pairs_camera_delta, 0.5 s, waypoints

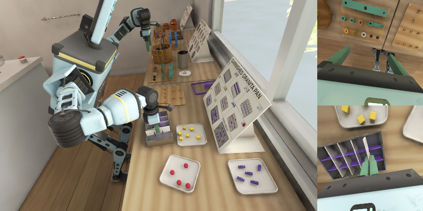R -4 119 828, 21 78 60, 10 59 -80, 2. L -68 -426 1235, 14 78 60, -4 61 -79, 110. Base. Camera 659, -13 -79 -60

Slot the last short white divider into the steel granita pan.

R: position x=+4 y=+13 z=+10 rotation rx=-0.5 ry=-2.6 rz=+3.5 grip=+1 | L: position x=+0 y=+0 z=+0 | base forward=+0 left=+0 turn_left=+0.0
